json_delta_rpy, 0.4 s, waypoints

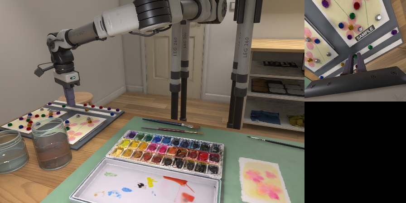R 528 -484 44, -1 0 -100, -48 -88 1, 12. Base. Camera 1180 48 350, -88 -28 -37, -29 96 -3

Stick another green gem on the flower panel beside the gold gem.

{"arm": {"position": {"x": 58.0, "y": 64.2, "z": 2.9}, "rotation": {"roll": 0.2, "pitch": -0.3, "yaw": 0.6}, "grip": 0.00}, "base": {"forward": 0.5, "left": 1.0, "turn_left": 0.0}}
